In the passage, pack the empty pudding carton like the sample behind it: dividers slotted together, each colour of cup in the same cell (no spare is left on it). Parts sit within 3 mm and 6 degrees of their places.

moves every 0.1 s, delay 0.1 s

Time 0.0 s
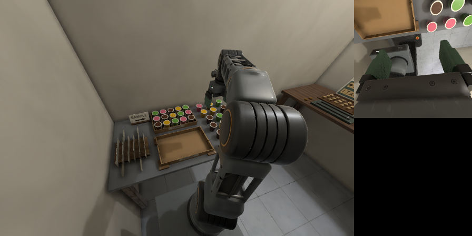C544 R553589364499600500595500532094e537541280

hold
B503500495
B510500485
B516500476
B514500478
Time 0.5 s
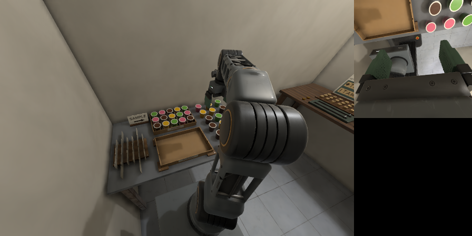C544 R553589364500600500595500532094e537541280

hold
hold
hold
hold
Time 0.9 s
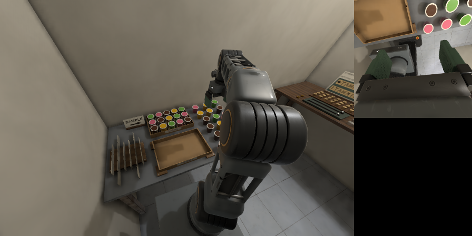C544 R553589364499600500595500532094e537541280

hold
hold
R490505498500500500460
R479512495500500500460
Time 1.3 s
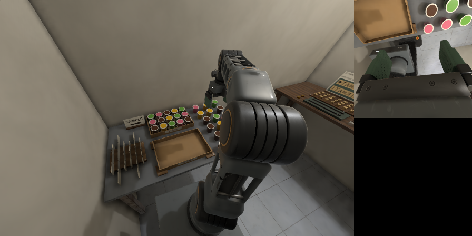C544 R551589364499600500595500532094e537541280

R466518492500500500460
R458523491
R453525490500499500460
R451526489500499500460
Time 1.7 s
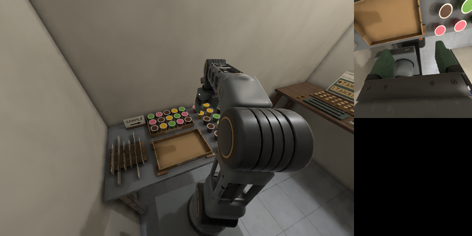C544 R535598360500600500595500532070e535540275

R451526489500500501460
R451527490500500501500
R451527490
R451527490
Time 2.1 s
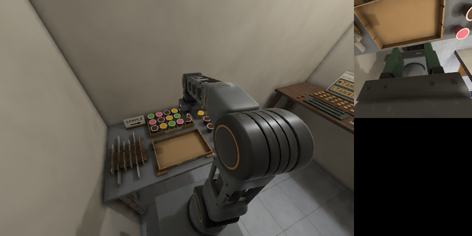C544 R514609356500600500595500532034e533540275

R451526489
R450526490500499500500
R451527490
R450527490
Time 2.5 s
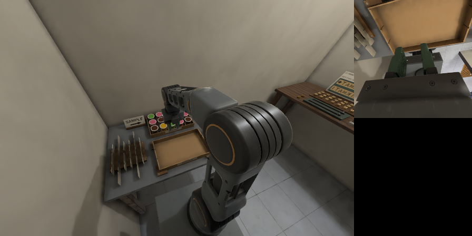C544 R494620351501600500594499533030e529541280

R450526490
R450527490
R450527490500499501500
R450526490
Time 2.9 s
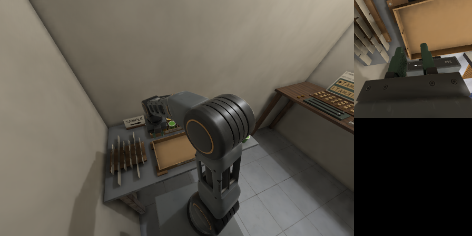C544 R473632347501600500594499534030e520543287

R450526491
R450527491
R453525491
R457523491
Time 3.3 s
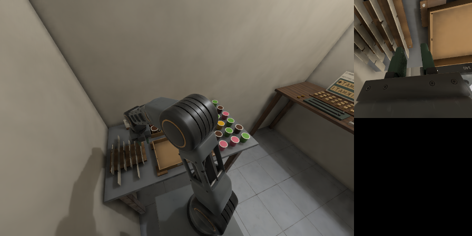C544 R455641343501600500594500534030e511547292

R466518494
R476512497
R488506499
R496502499
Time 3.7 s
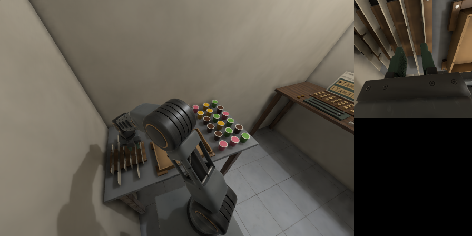C544 R442648340500600500594500534030e500553296

R500500500
hold
R500502501500500500494
R500507500
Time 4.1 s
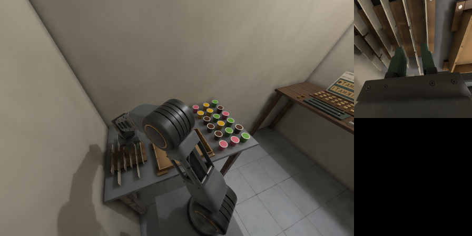C544 R442648340500600500594500534030e500554296

R500514500
R500521501500499501494
R500524501500499501494
R500521501
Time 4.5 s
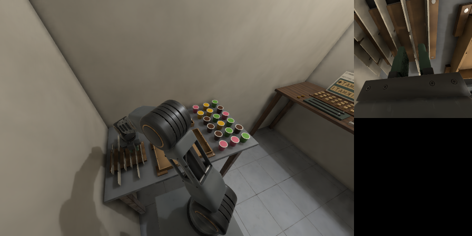C544 R442655340499600500594501535019e498555298

R499515500
R500508500
hold
hold
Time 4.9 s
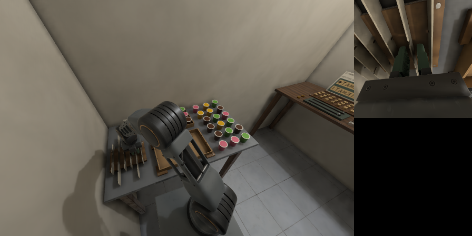C544 R442660341499600500594501535018e495558300

R500499500500500500494
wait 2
R500500500
R500500500500500500496
hold
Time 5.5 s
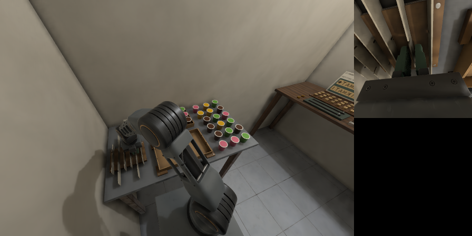C544 R442660340499600500594501535012e496558300

R500500500500500500497
hold
hold
hold
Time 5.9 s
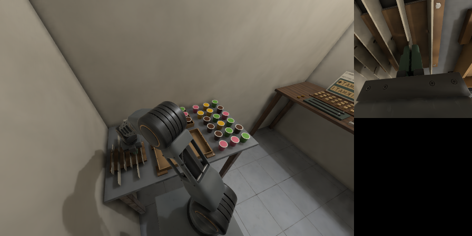C544 R442660340499600500594501535001e496558300

R500489500500500500497
R501477500500501500500
R505465502501504500500
R511461503500507500500
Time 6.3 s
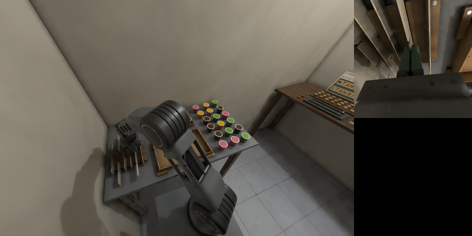C544 R443652341499600500595501532001e499554297

R518468504500512500500
R524480505500517500500
R527492506500519500500
R528497506500519500500
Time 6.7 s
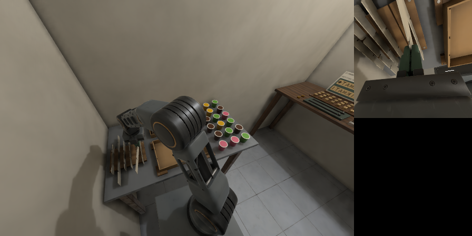C544 R450642342499600500599501515001e505550294

R528500506500519500500
R527501506500519500500
R527501506500519500500
R527500506499518499500
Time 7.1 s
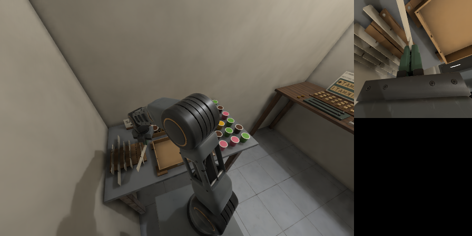C544 R463643345499600501599501484001e513547293

R528500506500518499500
R528501506500519500500
R527501506500519500500
R527500507500519500500
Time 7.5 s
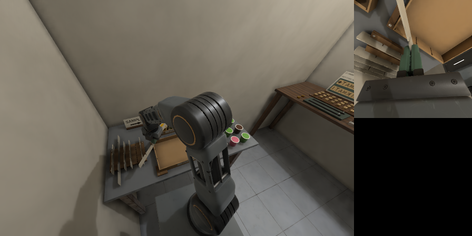C544 R473643348499600500592501462001e517545292

R527500507500518500500
R528500506500519500500
R527501505500519500500
R526501506500518499500
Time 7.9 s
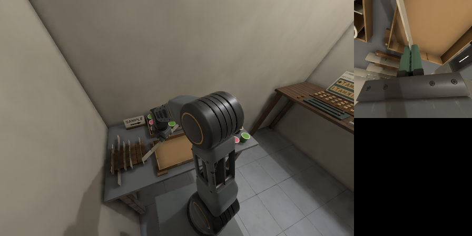C544 R486643351499600500576501435001e522544290

R527500506500518499500
R528500506500519500500
R527500506500519500500
R526501507500519500500
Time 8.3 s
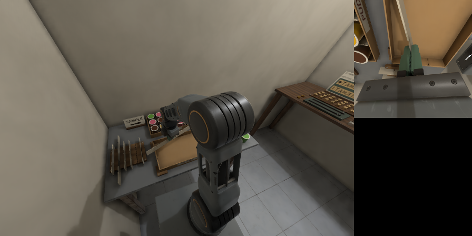C544 R497643353499600500556501417001e526543290

R525502506500517500500
R523503505500516500500
R517507503500511499500
R510512502500507499500
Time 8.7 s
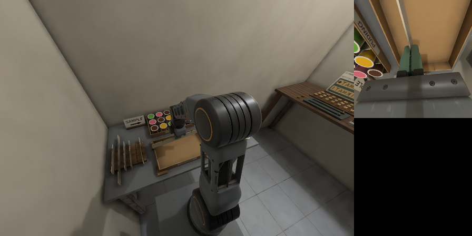C544 R506644355499600500538501407001e528543290

R504509501
hold
R500500500
hold
R500501500
R500507500
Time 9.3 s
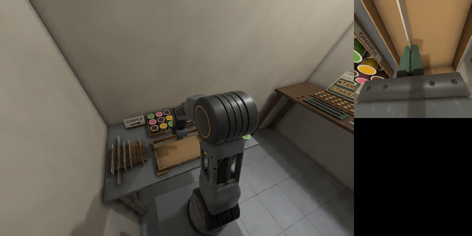C544 R508647356500600500534500406001e528544292

R500513500
R500514500
R500512500
R500515500
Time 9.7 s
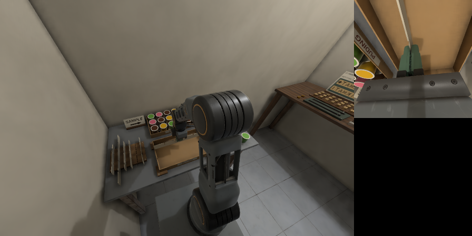C544 R508652356500600500534500406001e527545296

R500518500500500500504
R500518500500500500490
R500516500
R500510500
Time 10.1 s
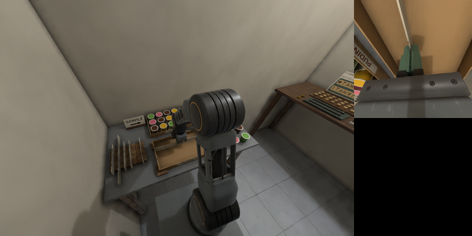C544 R508659356500600500534500406001e525547301

hold
R500501500500500500504
R500501500500500500490
hold
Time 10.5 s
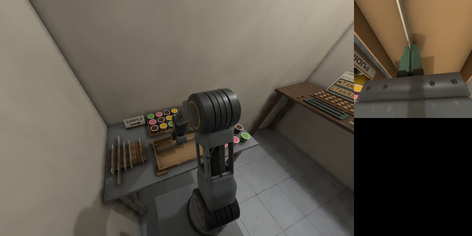C544 R508661356500600500534500406001e525547301

hold
R500501500500500500504
hold
R500501500500500500490
hold
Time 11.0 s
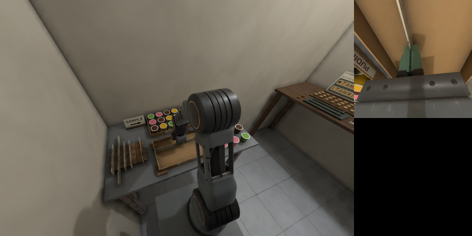C544 R508661356500600500534500406001e525547301

hold
R500501500500500500515
hold
hold
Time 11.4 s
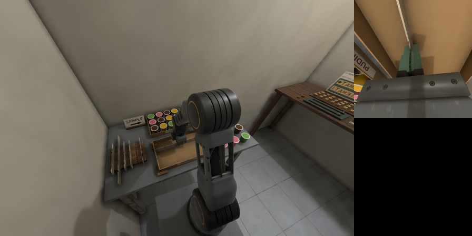C544 R508661356500600500534500406001e525547301

hold
hold
hold
hold
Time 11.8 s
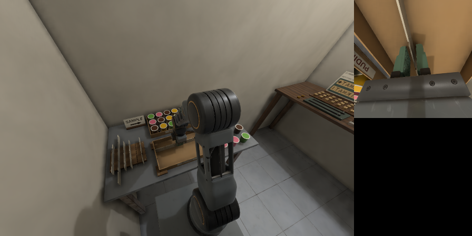C544 R508661356500600500534500406016e525547301

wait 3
R500488500
R498475500500499500514
R490463498500495500500
R480462495500490500500
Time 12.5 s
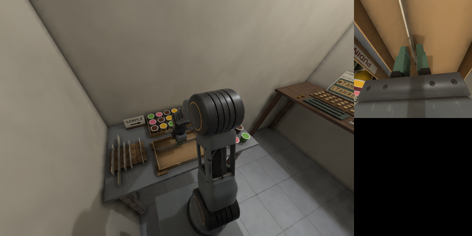C544 R507656356500600500535500406016e526546298

R470473492500484500500
R464487490500481500500
R461497490500480500500
R460500490500480500500
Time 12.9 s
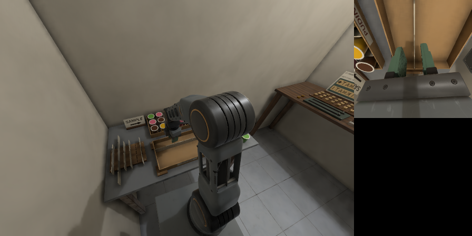C544 R494644352500600501556501417030e524544290

R461501490499480500500
R461502490499480500500
R461502490500479501500
R461502490500479501500
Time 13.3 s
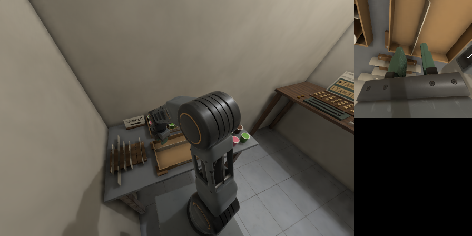C544 R478645348500600500577500437030e518545292

R461501490500480501500
R460501490500480500500
R460501489500480500500
R461501490500480500500
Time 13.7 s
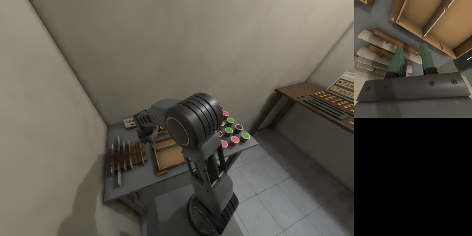C544 R461645343500600500593500462030e510548293

R461502490500480500500
R462501490500480500500
R461501490500480501500
R461501490499480501500
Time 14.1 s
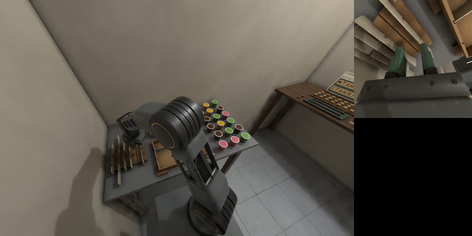C544 R445646339500600501600500490030e502552294

R460502490499480500500
R460502490500480500500
R462502490500481501500
R467503491500483501500
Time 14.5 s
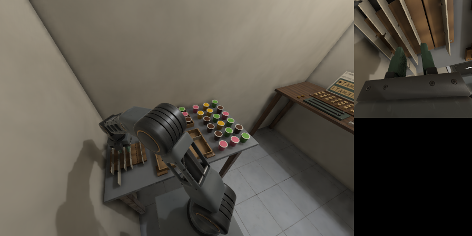C544 R428647334500600500598500519030e492558295

R477509494500488500500
R487514497500493500500
R495511499
hold
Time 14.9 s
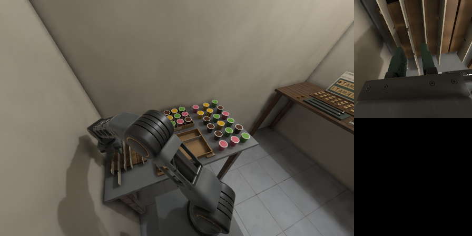C544 R420651332500600500594500534030e487563296

R500500500
hold
R500502500500500500494
R500510500
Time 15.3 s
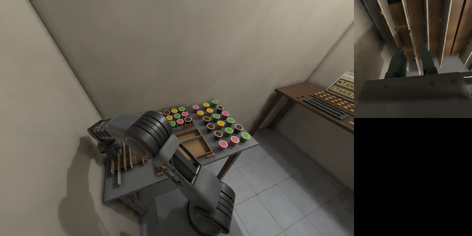C544 R419651332500600500594500534030e486563296

R500519500
R500522500
R500519500500500500494
R501511500500500500494
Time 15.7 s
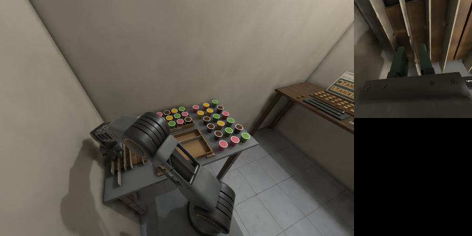C544 R419658332500600500594500534022e484566297

hold
hold
R500500500500500500494
hold
